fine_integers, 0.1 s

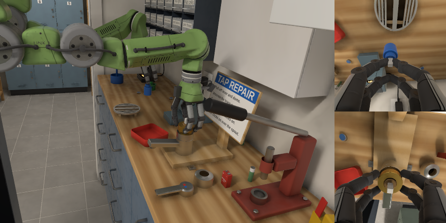R 582 -97 118, -1 0 -100, 31 -95 0, 40, tips 20 -28 146, 18 28 146, -18 27 146, -18 -28 146. L 508 277 161, 29 2 -96, -6 100 0, 4, tips 18 10 146, 18 -10 146, -18 -5 145, -18 5 145. Base. Camera 379 -820 477, 17 90 -39, 98 -16 6
58239,-9705,11808,-31004,-5002,104,4013,1957,-2810,14566,1842,2802,14624,-1842,2683,14621,-1842,-2765,14635,50824,27694,16145,-869,28410,130,357,1843,982,14646,1842,-975,14638,-1842,-486,14502,-1842,483,14504,0,0,0

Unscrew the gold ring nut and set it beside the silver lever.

58228,-9726,11781,-31005,-4979,110,4912,1855,-3207,14666,1842,3162,14617,-1842,3295,14618,-1842,-3280,14633,50816,27679,16172,-868,28414,137,0,1843,-1201,13462,1842,2227,12733,-1842,2208,12807,-1842,-2212,12808,-7,13,-2
